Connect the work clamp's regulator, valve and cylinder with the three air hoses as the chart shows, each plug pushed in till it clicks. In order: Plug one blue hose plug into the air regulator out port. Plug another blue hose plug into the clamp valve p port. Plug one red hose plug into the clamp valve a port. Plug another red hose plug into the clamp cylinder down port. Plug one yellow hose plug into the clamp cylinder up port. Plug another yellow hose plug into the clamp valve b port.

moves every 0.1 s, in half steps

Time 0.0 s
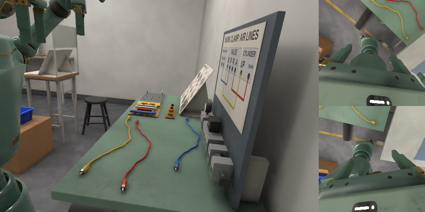C518 R427509373499600500528500404110e415487310 L425501452499600500528500404110e383471505

hold
B501500499
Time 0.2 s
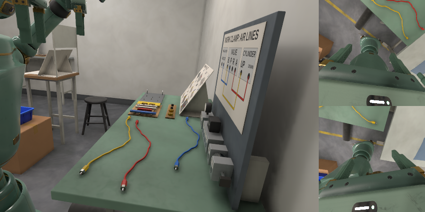C518 R427509373499600500528500404110e415487310 L425501452499600500528500404110e383471505

L498498499 B504500495
R500500500 B507500490
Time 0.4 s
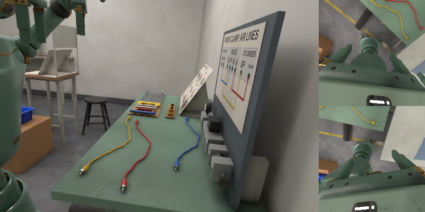C518 R427509373499600500527500404110e415487310 L426501451499600500527500404110e384471505

B511501486
L500500500 B515501482
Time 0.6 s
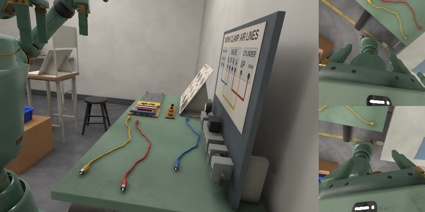C518 R429509371499600500525500403110e415487309 L430501450499600500524500403110e388471505

B518500478
B520500474
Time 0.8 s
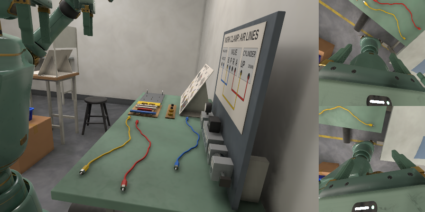C518 R431509370499600500522500402110e415487307 L433501448499600500522500402110e395471504

B522501472
B524501470
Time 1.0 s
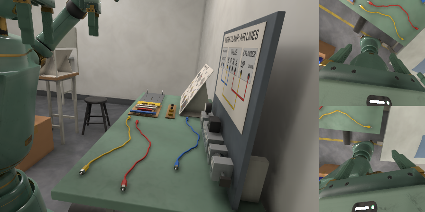C518 R434509366499600500517500401110e415487305 L441501444499600500517500401110e404471503

R499498502 B525501469
B525500468
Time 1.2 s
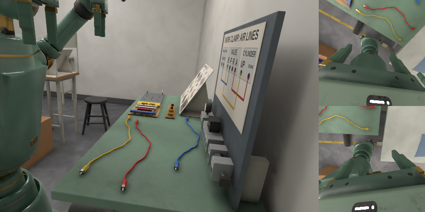C518 R436509364499600500513500401110e415487303 L446501442499600500513500401110e413471501

B525500468
B524501469
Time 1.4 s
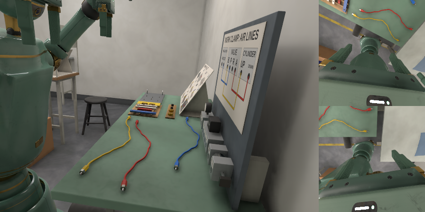C518 R440509359499600500507500400110e415487300 L455501436499600500507500400110e423471498

B522501471
B521500474
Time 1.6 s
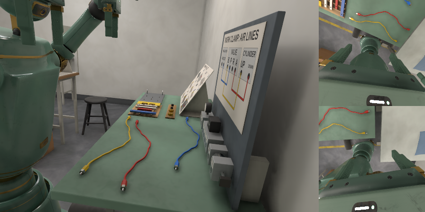C518 R442509357499600500504500400110e415487298 L459501434499600500504500400110e431471496

B518500477
B515501481
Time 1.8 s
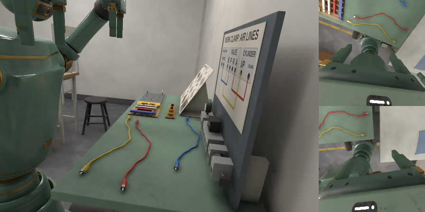C518 R444509353499600500499500400110e415487297 L465501429499600500499500400110e438471493

B512501485
B509500489
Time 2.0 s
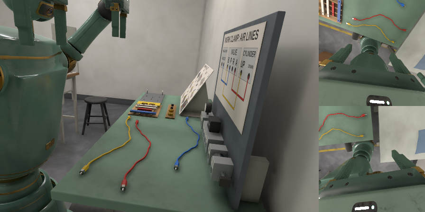C518 R445509352499600500497500400110e414487296 L467501428499600500497500400110e443471492

B505500494
hold
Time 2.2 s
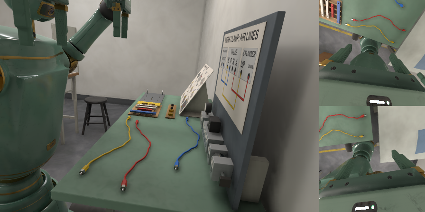C518 R445509351499600500497500400110e414487295 L468501426499600500496500400110e445471491

hold
hold
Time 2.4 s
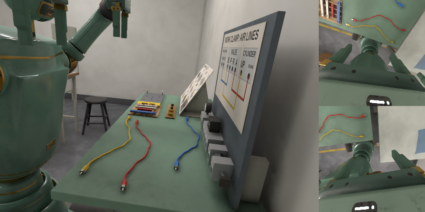C518 R445509352499600500497500400110e414487295 L468501427499600500496500400110e445471491

hold
hold
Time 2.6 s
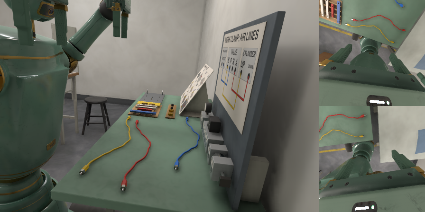C518 R445509352499600500497500400110e414487295 L468501427499600500496500400110e445471491

hold
hold
R504506505498510496460 L507506508502492497460
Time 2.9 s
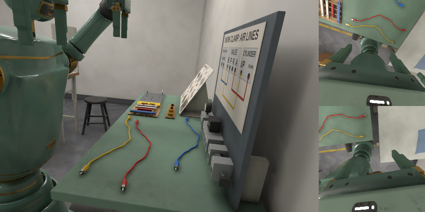C518 R445509352499600500497500400110e414487295 L468501427499600500496500400110e445471491

R516514509494522494460 L517516519504482493460
R532530521491534492460 L533534539506474490460
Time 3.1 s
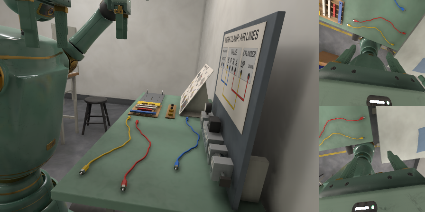C518 R447511352501600498489498401071e416486296 L469503429502600502503502400074e445472492

R548544529488544489463 L551550559508468486460
R559554534488542489500 L562560570510468487500
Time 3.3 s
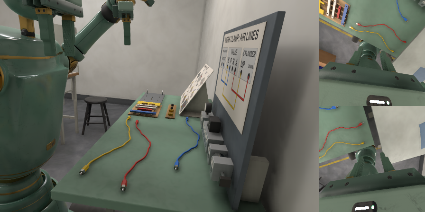C518 R452516356504600493472494404034e421486298 L475508435506600505515504401036e446474497

R563558536490536490500 L565564572509470489500
R563558536492532491500 L564566569506474490500
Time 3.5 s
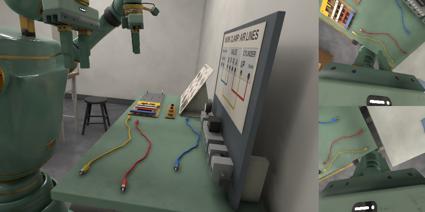C518 R459522359506599487459491409034e428487302 L482515443509599510527507404034e447477502

R564558534493530492500 L564566569506478490500
R565560532493528492500 L566566570506478490500
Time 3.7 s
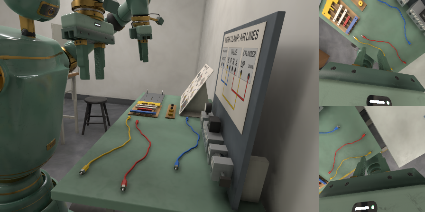C518 R466529363507598483448489415034e435488307 L490523450512598513535508407034e449482507

R565562532494528490500 L567568568505478491500
R567562531494528490500 L567570564507478492500
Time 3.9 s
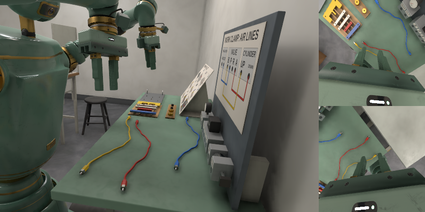C518 R473536367508598480439489421034e441490311 L497531458514598515543508410034e451486510

R567562531492530491500 L568570562508478491500
R566564529492530491500 L568570562507478488500
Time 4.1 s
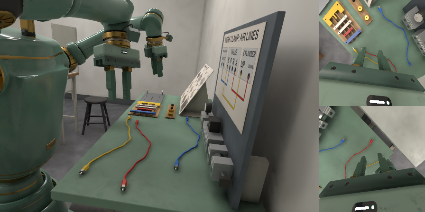C518 R480543370508597476430488429034e447492317 L505539465515597520551509415034e453490512

R567566527492530491500 L569570560506476490500
R570566526492530491500 L569572556506476490500
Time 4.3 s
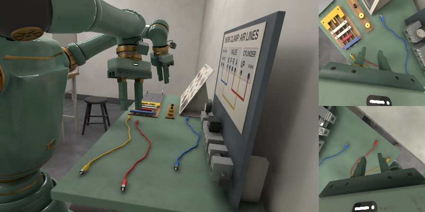C518 R486548373508596472424488436034e453495323 L510545470517596522557509418034e455495513

R571566525492530491500 L570574554507476488500
R569568524493532489500 L571574552507476488500
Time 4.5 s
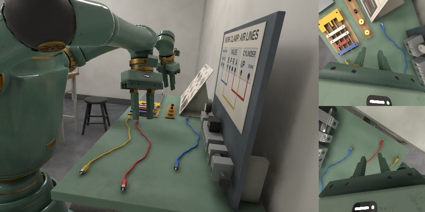C518 R495557376507594467415488448034e458499330 L520555478518594527567509426034e458500513

R570568522493532489500 L572574548507476488500
R572570518490534490500 L573576542507474488500
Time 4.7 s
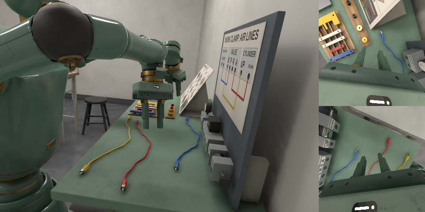C518 R503565379506593463409490460034e463504337 L528563483519593531574508433034e461505511

R573570514488538489500 L571576536508470486500
R566564510487544486500 L565570528509466484500
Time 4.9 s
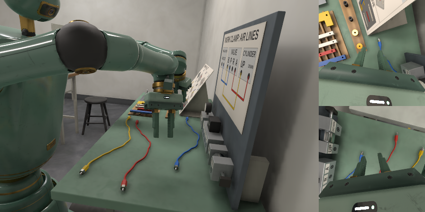C518 R511573380504591458404492474034e466510346 L536572487519591536581506442034e465511506

R556556507487546486500 L556560518510466483500
R538536501489538487500 L537540507509472484500
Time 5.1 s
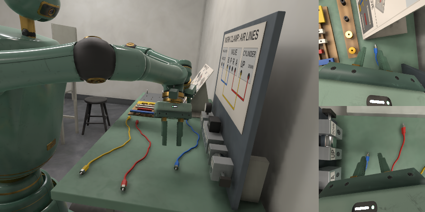C518 R517580381500588453400495491034e468516356 L542579490519589542589503454034e469518500

R520518498493528489500 L521520500506478490500
R506506497497514494500 L508504498504488493500
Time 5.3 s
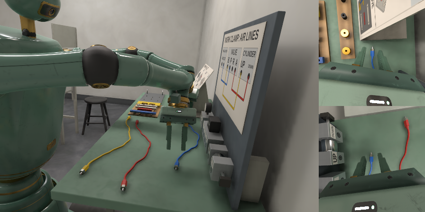C518 R520582381498587450400499503034e468519361 L545582490518587546592501462034e470520496

hold
R500498500
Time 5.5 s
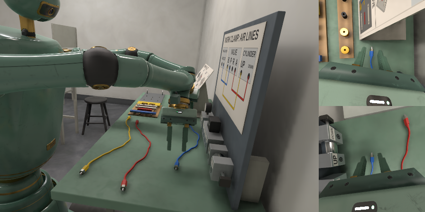C518 R520582381497587450400500505034e468519361 L545582490518586547593500463034e470521495

hold
hold
hold
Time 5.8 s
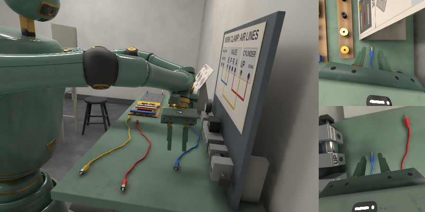C518 R520582381498587450400500504034e468519361 L545582490519586547593500463034e470521495

hold
L498496499
hold
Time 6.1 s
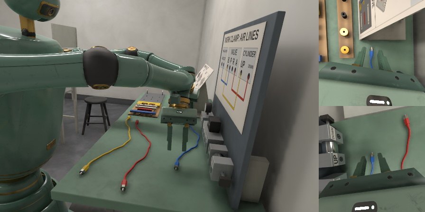C518 R520582381498587450400500504034e468519361 L545582490519586547593500463034e470521495

hold
hold
R502522501 L501524498500502500500
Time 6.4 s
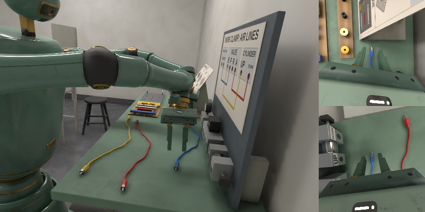C518 R520582381498587450400500504034e468519361 L545582490519586547593500463034e470521495

R504546500500502500500 L504546498
R506554501 L505550496500504500500
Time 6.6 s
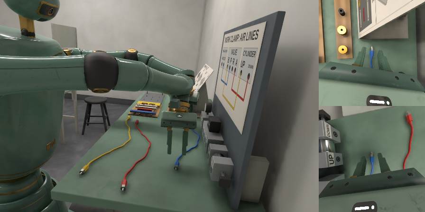C518 R520587381497587450400500505034e469523362 L545587489519586547593500462034e471524494

R504544500 L504542498
R499532502498500499500 L501530498
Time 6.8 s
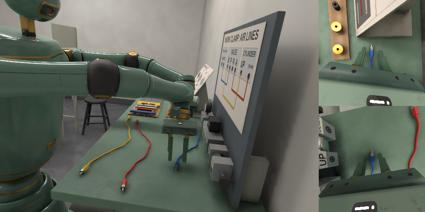C518 R521593381497587450400500505034e469527364 L546592489519586546592500461034e471527493

R499522502 L498520499
R500512500 L498512499
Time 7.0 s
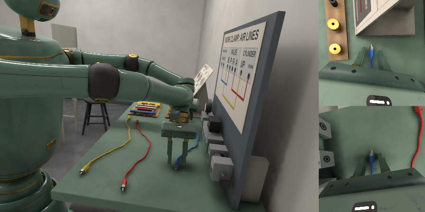C518 R521595382497586450400500505034e469529365 L546595489519587546592500461034e471529493

hold
hold
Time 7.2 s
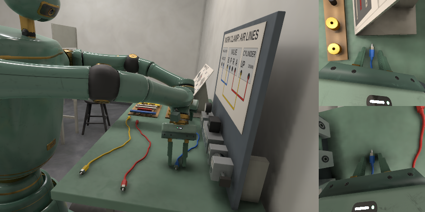C518 R521596381497586450400500505034e469529365 L546595489519586546592500461034e471529493

R497498501500500500466 L498498499500500500466
hold
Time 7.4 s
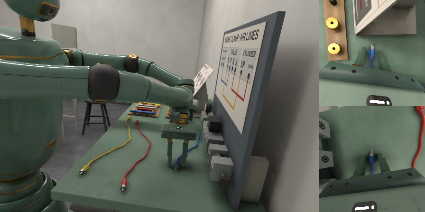C518 R521596381497586450400500505023e469529365 L546595489519586546592500461030e471529493

hold
hold
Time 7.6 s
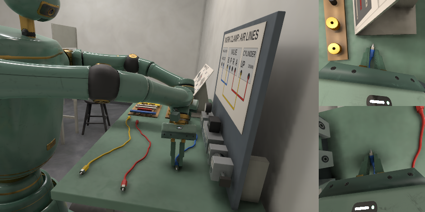C518 R521596381497586449400500505014e469529365 L546595489519586546592500461014e471529493

R498494499 L499494502
R498476499500498500500e500490488 L497476501498504499500
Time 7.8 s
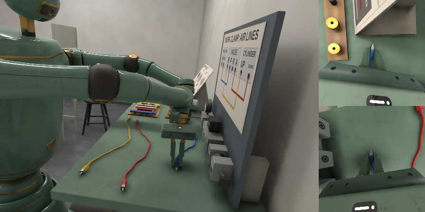C518 R521595381497586449400500505014e469529365 L546595489519587546592500461014e471529493

R496454500501492498500 L495454501498508499500
R480432502502478497500 L480434502498518499500e482456556
